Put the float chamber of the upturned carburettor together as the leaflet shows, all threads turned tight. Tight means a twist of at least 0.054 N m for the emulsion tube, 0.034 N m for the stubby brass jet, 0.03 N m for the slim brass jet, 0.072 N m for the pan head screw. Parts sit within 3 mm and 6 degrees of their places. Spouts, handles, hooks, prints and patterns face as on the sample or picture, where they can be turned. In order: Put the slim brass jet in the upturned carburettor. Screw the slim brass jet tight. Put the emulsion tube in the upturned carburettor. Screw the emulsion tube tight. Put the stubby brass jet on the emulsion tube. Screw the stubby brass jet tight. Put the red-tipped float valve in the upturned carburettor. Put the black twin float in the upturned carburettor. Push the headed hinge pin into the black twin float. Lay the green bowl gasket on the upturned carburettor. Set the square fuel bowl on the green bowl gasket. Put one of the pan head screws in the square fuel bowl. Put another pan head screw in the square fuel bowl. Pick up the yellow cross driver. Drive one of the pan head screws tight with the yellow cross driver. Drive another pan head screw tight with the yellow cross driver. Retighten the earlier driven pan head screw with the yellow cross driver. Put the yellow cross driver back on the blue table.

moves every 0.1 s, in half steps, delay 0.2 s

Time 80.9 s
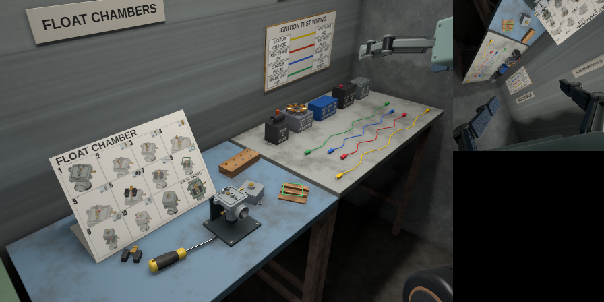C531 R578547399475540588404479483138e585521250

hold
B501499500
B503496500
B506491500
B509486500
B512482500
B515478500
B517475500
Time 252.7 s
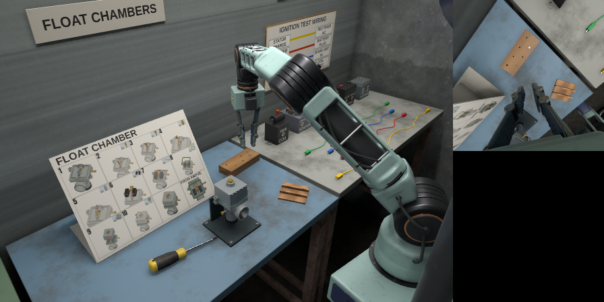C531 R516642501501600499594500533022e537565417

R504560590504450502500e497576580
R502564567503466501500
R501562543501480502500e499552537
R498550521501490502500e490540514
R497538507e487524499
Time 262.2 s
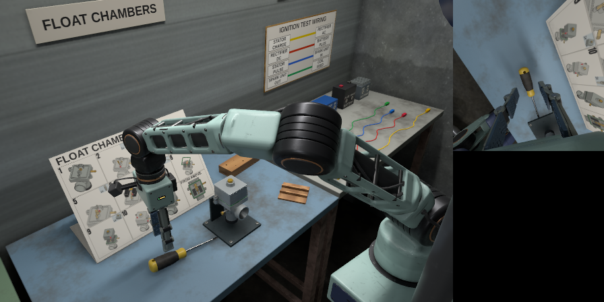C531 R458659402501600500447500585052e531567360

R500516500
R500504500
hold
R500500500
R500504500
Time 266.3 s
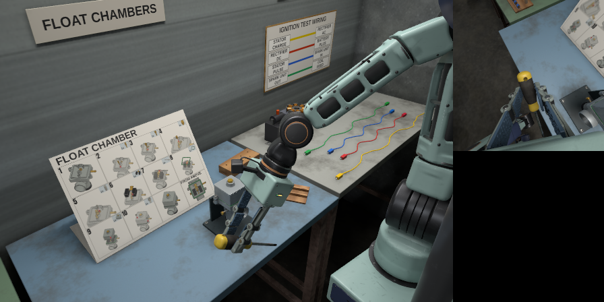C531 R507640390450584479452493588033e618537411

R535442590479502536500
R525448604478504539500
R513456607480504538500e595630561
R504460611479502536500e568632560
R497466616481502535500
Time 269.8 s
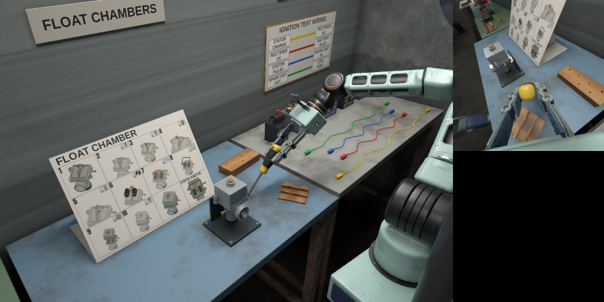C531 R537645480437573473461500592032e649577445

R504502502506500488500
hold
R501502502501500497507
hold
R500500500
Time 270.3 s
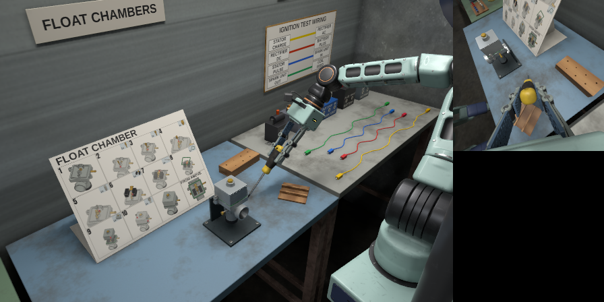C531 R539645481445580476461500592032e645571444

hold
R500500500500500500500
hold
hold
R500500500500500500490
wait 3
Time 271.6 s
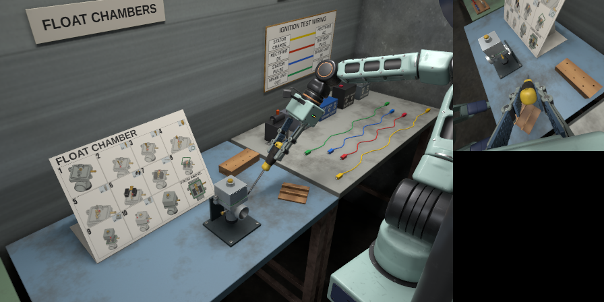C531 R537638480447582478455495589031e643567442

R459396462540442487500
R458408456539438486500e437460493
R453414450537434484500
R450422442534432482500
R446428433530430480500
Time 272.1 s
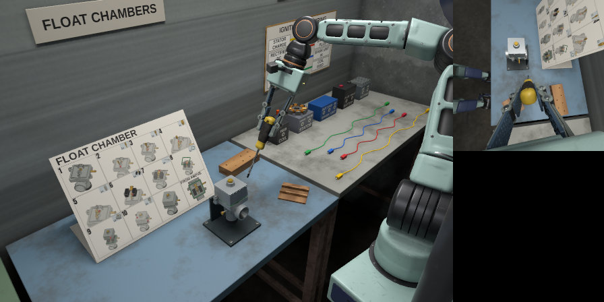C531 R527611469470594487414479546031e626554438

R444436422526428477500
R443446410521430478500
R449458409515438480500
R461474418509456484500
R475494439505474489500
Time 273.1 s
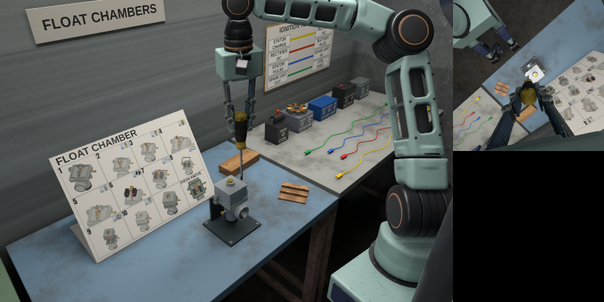C531 R508596438501600500405501468031e594546434

R510498510
R520500518
R519510516
R511522509
R503530505
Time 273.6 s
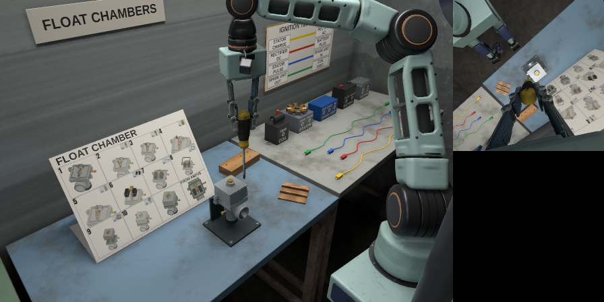C531 R511597441500600500405500468031e597546434

R500532500e506508513
R499526498e505508511
R496520498
R499514498
R500512500
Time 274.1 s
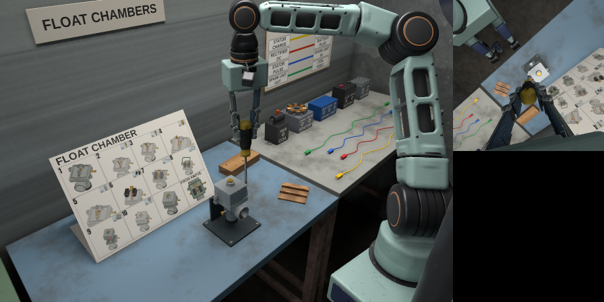C531 R511604441500600500405501468031e598548437

R500510500
R500510500501508502500
R498510501500548500500
R497510502500592500500
R497510499502612499500
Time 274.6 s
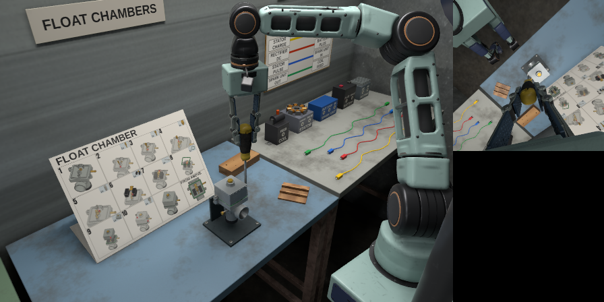C531 R511606441500600500402500483031e598546435

R501510497503616501500
R503510501501618502500e496470437
R504510502500616500500e491476445
R501510504500616500500e485480447
R501510504502616499500e483484454
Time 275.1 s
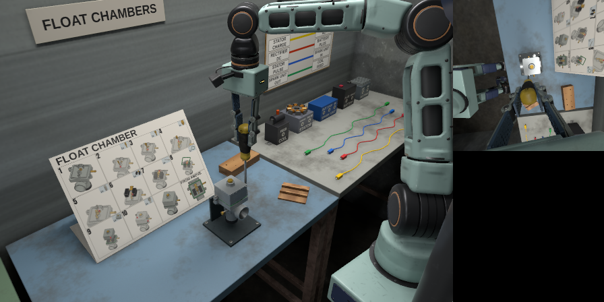C531 R512606441500600500438500578031e596538418

R499510503502618499500
R498510501502618499500
R497510499503616498500
R499510498503616498500
R500510500502616499500
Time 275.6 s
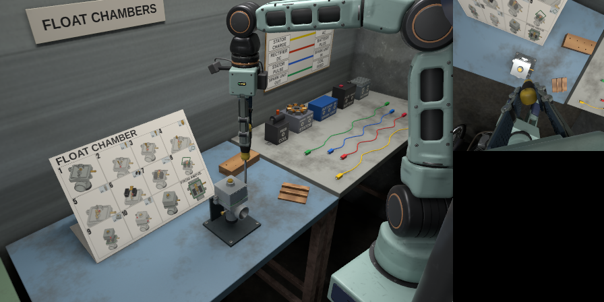C531 R512606442501600499540500592031e592534408

R503510501502616499500
R503510501502616499500
R502510499502618499500e499496488
R502510499502618499500
R500512500502616499500
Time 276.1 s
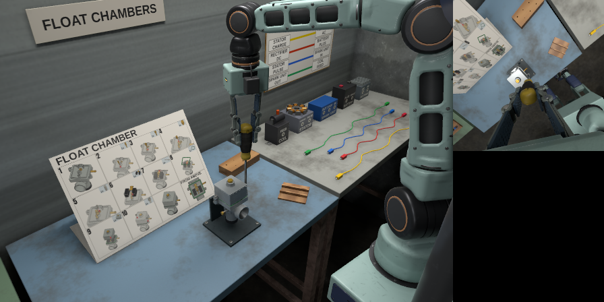C531 R512606441500600499600500507031e590533402

R500512500502616499500
R500512500501616497500
R500512500500618500500
R500512500500610500500
R500512500502568499500
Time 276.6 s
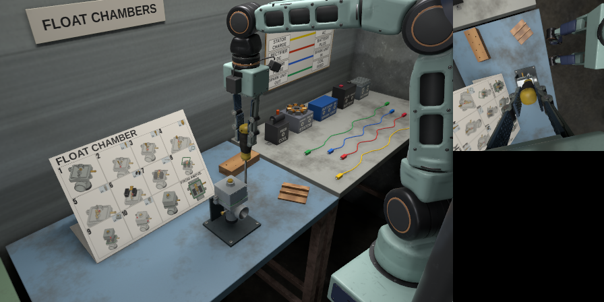C531 R512606441499600500553500415031e589532399

R498512501501524497500
hold
hold
R500500500
R500490500500492500500
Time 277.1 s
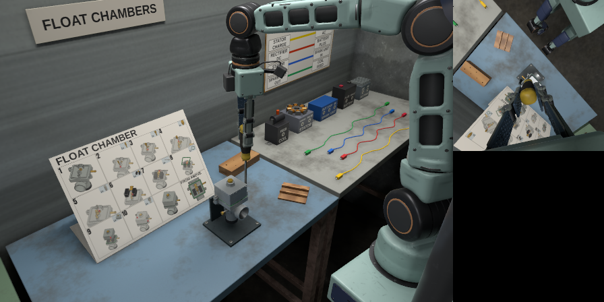C531 R512606441499600500525500403031e589532399

R503488501500452500500
R503492501500410500500
R500498500500390500500e505502514
R500500500500386500500
R501500502498384501500
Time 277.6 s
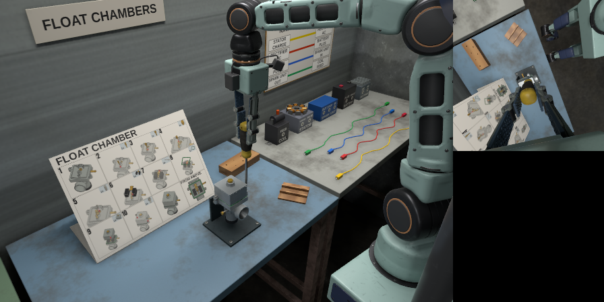C531 R512604441500600500573500432031e590533400

R500500500497386499500
R499500503500386500500
R498500501500386500500
R500500500500386500500e505504518
R499500503500384500500
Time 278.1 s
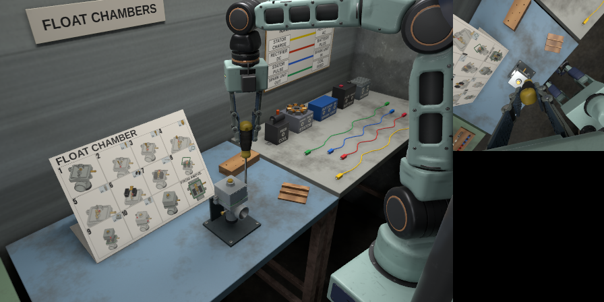C531 R512604441500600500595500533031e590533402

R499500503500386500500
R499500498500384500500
R499500498499384498500e509506528
R500500500499386498500
R498500501498386501500
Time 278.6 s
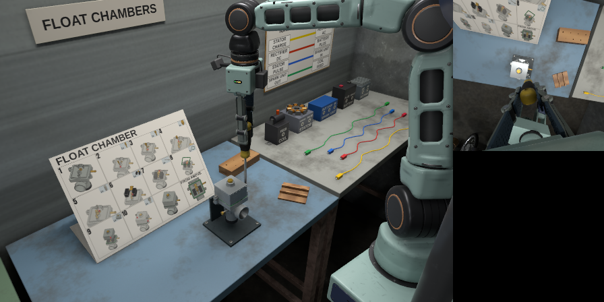C531 R512604441501600500515499599031e592534408

R497500499498386501500e515514543
R500500500500384500500
R500500500500386500500
R499500498498386501500e513526561
R499500498499386498500
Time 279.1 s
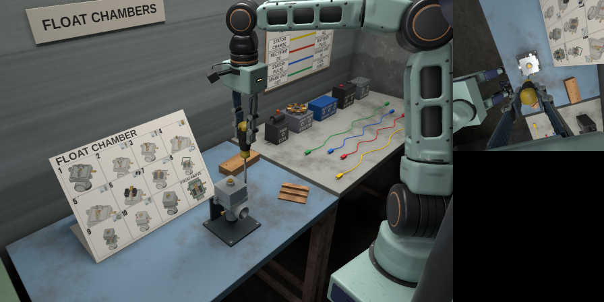C531 R512604442500600501419500559031e596538419

R500502500499386498500
R499502498498394501500
R499504498498434501500
R502508499500476500500
R501510497
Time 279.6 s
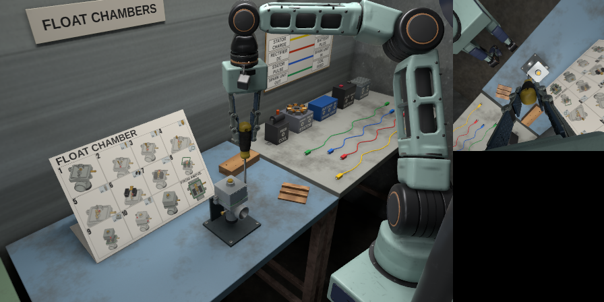C531 R511605442500600500405500470031e598546434

R500510500
hold
hold
R501506502500550500500
R501508502500598500500e500470451
R500508500502614499500e495466440
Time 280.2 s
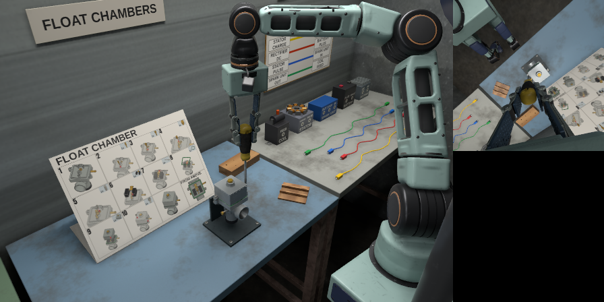C531 R511606441500600500404500472031e598545432

R500508500502616499500e490466436
R501508502502618499500e487470436
R501508502500618500500e485476440
R501508502500618500500e483480446
R500508500502616499500e483484454
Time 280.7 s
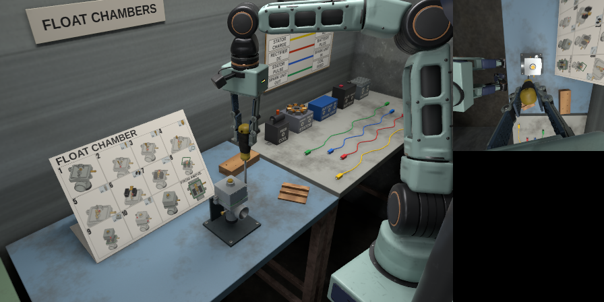C531 R512606441500600500429500571031e596537417

R500508500502616499500
R501508502502618499500
R503508501500618500500
R503508501502618499500
R502508499501616497500
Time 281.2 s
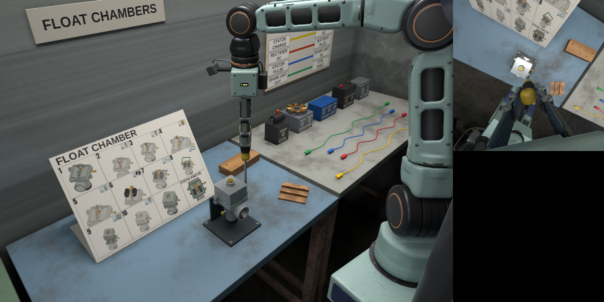C531 R512606441500600500530500595031e592534406

R501508502501616497500
R503508501499618498500
R502508499502620499500
R502508499502618499500e500500493
R502508499501616497500
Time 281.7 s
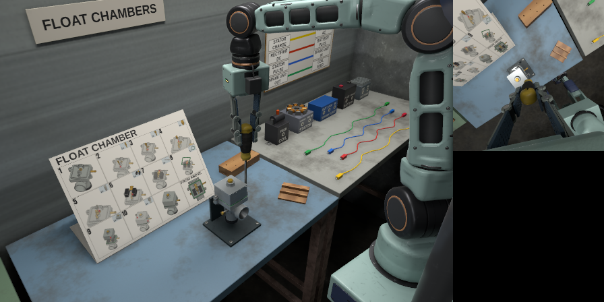C531 R512606441499600499598501518031e590533401

R501508502499618498500
R502508499499618498500
R502508499501618497500
R502508499499610498500
R500508500499570498500
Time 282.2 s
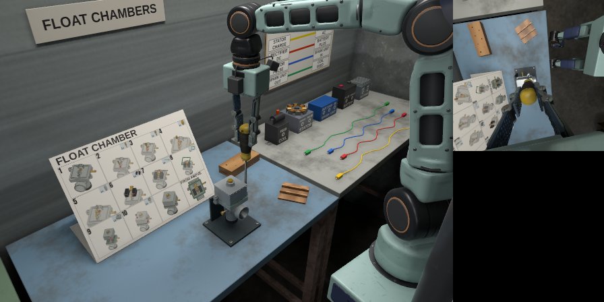C531 R512606441499600500562501422031e590533399

R500508500499526498500
hold
hold
R502498499
R502490499499494498500
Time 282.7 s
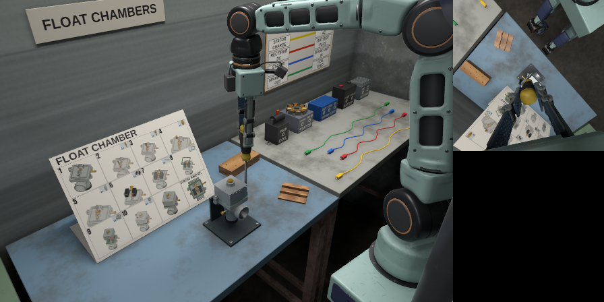C531 R512606441499600500525500403031e589533399

R502488499500454500500
R501494502500410500500
R501500502500390500500
R501500502500386500500e505500514
R500498500500384500500
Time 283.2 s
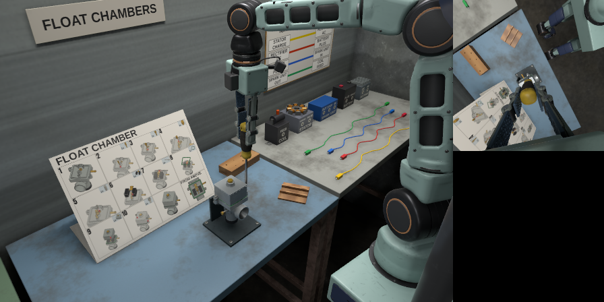C531 R512605441500600500565500424031e589533399

R501500502500386500500
R499500503499384498500
R498500501499384498500
R499500503498384501500
R500500500498386501500e507502514
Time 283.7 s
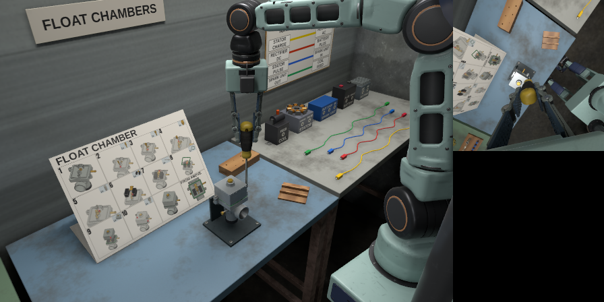C531 R512605441501600500597499523031e590533403

R500500500500386500500
R498500501500386500500
R500500500500386500500e510506525
R500500500500384500500
R500500500498384501500
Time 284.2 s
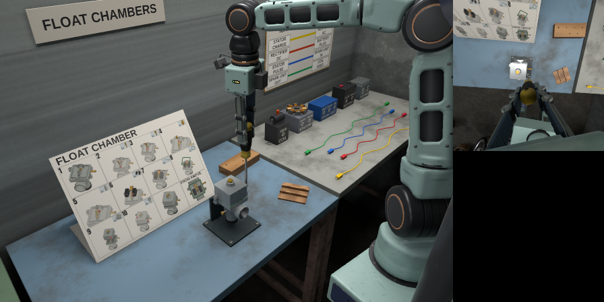C531 R512605442501600500526500597031e592534407

R497500499497384499500
R497500499500384500500e514516549
R497500499500386500500
R501500497500386500500
R499500498498386501500
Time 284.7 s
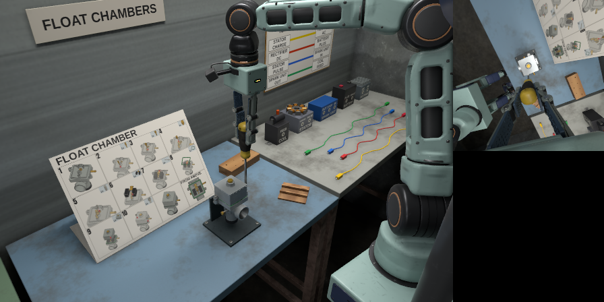C531 R512605442500600501426500567031e596538418

R502500499498384501500
R500502500500394500500e507538566
R499506498500434500500
R499510498499476498500
R502510499
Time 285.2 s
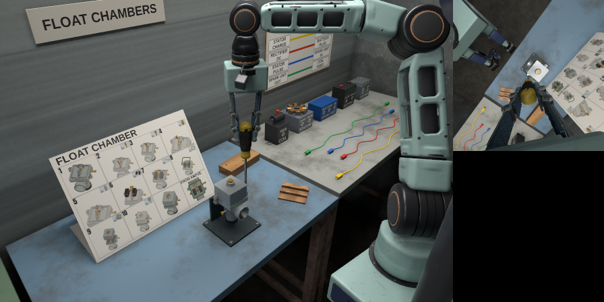C531 R512605441499600501404500473031e599546433

R500508500500508500500
R501506502500550500500
R501508502500592500500
R500508500502612499500
R500508500501616497500
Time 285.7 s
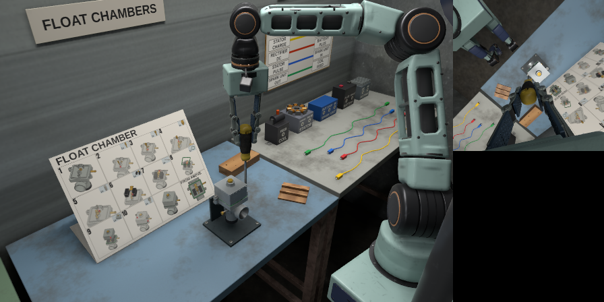C531 R512606441500600500400500492031e599542428

R498508501501618497500
R501508502502618499500
R503508501502618499500e486484451
R501508502502618499500e487488463
R501508502501618497500e486490469
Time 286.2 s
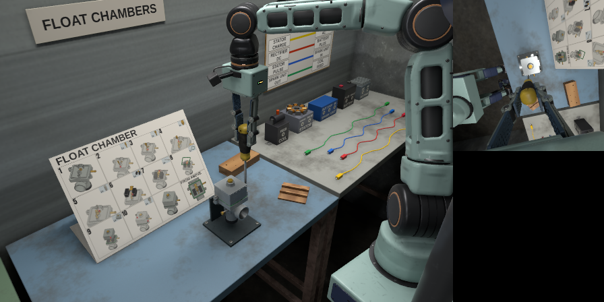C531 R512606441500600500446500584031e594535412

R501508502501616497500e488492472
R503508501502618499500e491494472
R503508501502618499500e492496478
R503508501502618499500
R502508499501618497500
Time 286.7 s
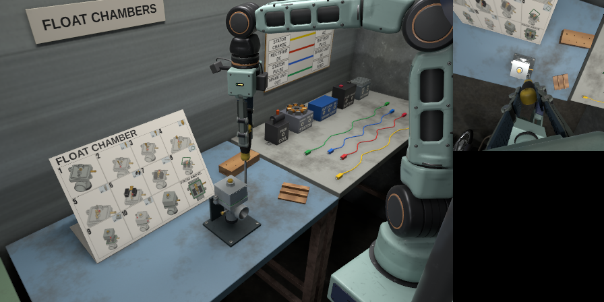C531 R512606441500600499549500587031e592533405

R502508499501618497500
R502508499501616497500
R503508501499618498500
R502508499499618498500
R502508499501618497500
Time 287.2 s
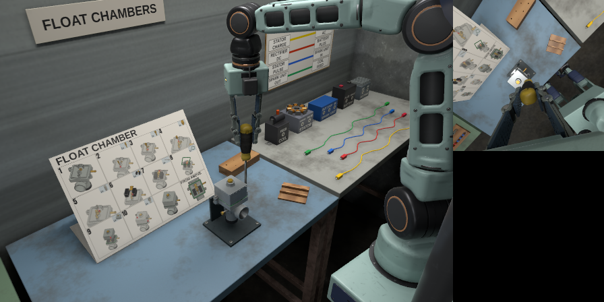C531 R512606441499600499600501497031e590533400

R499508498501618497500
R500508500499616498500
R500508500499610498500
R502508499499570498500
R502508499499526498500
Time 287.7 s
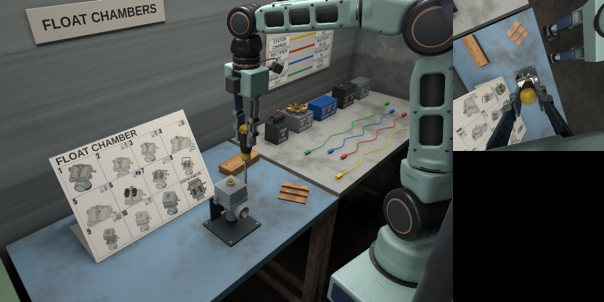C531 R512606441499600500545500410031e589532398

R500508500499506498500
hold
hold
R503498501
R503490501499494498500
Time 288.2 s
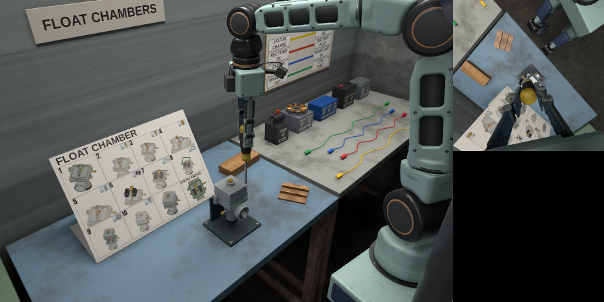C531 R512606441499600500525500403031e589532398

R503488501499454498500e502502511
R500494500500410500500e505502514
R499500503498390501500
R500500500498386501500
R501500502500384500500
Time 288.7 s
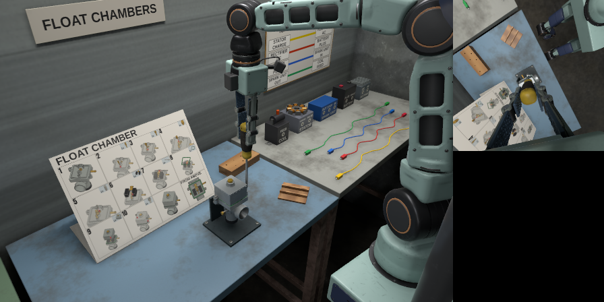C531 R512605441500600500565500424031e590533400

R501498502500384500500
R498498501500386500500
R498500501500384500500
R500500500500384500500e506502515
R500500500500384500500
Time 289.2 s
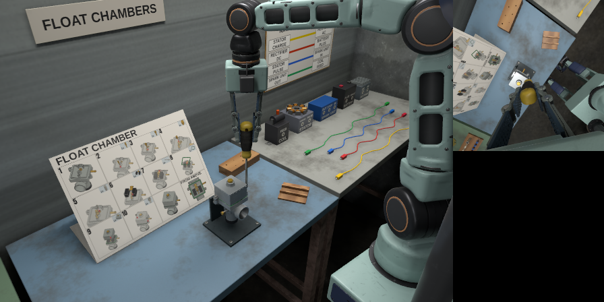C531 R512605441500600500598500522031e590533402

R499500503498386501500
R498500501497386499500
R498500501500386500500
R500500500500386500500e511506524
R499500498500386500500
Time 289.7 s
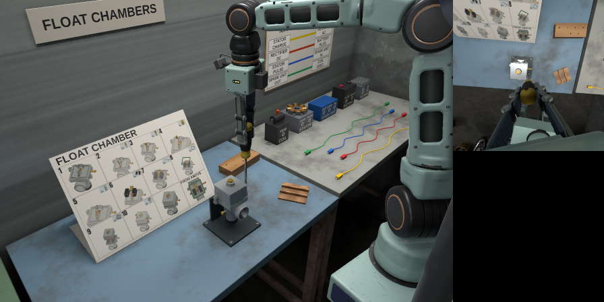C531 R512605442501600500525500597031e592534406

R498500501500386500500
R499500498500386500500e514512541
R499500498500384500500
R500500500497384499500
R501500497497386499500
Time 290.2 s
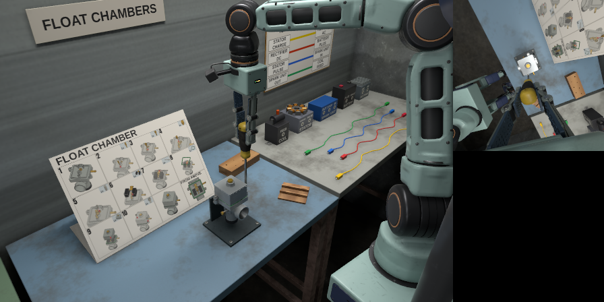C531 R512605441501600501426500567031e596537416

R499500498498386501500
R501502497500394500500
R500506500500434500500
R500508500
R500510500
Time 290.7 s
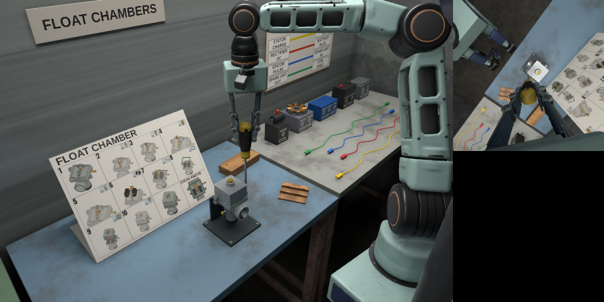C531 R512605441500600501404500472031e599544430

R500510500500508500500
R500506500500548500500e496488481
R500506500500592500500
R501508502500612500500
R501508502502618499500
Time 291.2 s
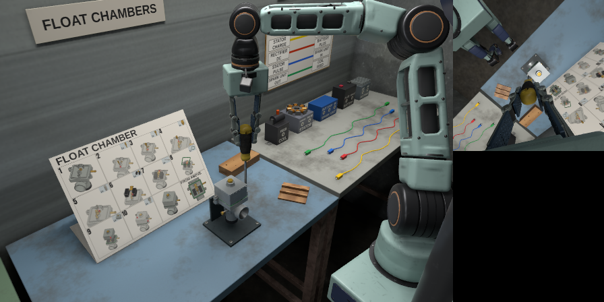C531 R512606441500600501400500492031e598541426

R498508501501618497500
R498508501501616497500
R501508502502616499500e485486457
R503508501502616499500e489490464
R503508501502618499500e489492466
